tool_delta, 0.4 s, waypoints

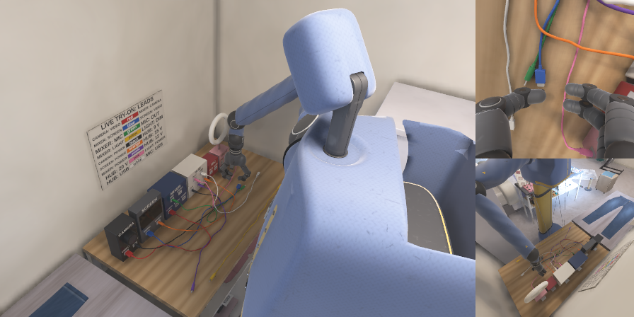R 35 1201 1372, 1 100 4, -96 0 29, 29, tips 0 -26 159, 15 26 160, -15 26 161. Base. Camera 1234, 3 61 79, 100 -4 0

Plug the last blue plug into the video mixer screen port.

R486473513500500500501t500500500i500500500m500500500 B500500500
